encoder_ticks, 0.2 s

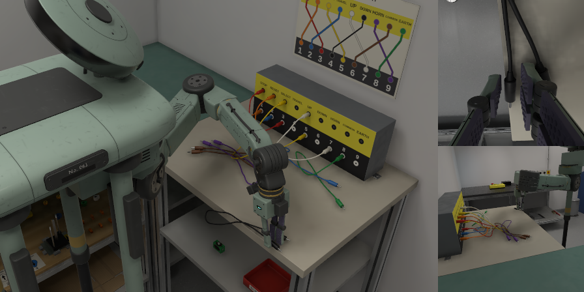R joints -29 98 84 137 -97 -79 -13, 472 -253 21, -2 -16 -99, 100 -9 0, 21. Torso joints 618. Base. Camera -312 -833 997, 57 58 -58, 73 -68 3
1722,3159,3006,3602,939,1148,1895,21,618,0,0,2048

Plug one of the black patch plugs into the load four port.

1722,3158,3007,3602,941,1149,1895,0,618,0,0,2048
